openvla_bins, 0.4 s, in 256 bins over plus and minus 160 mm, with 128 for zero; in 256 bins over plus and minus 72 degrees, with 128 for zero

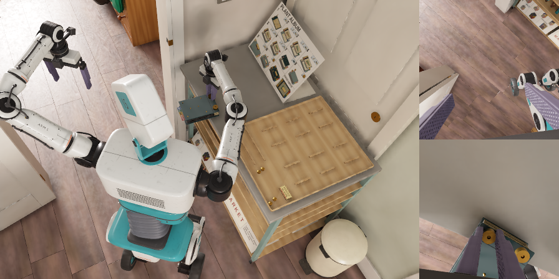R 7 -215 1800, -4 52 85, 67 65 -37, 22. L -548 -232 1478, -4 52 85, 97 24 -10, 128. Base. Camera 1476, 4 -52 -85

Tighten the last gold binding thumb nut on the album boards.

128 128 128 131 102 87 27 128 128 128 128 128 128 255 128 128 128
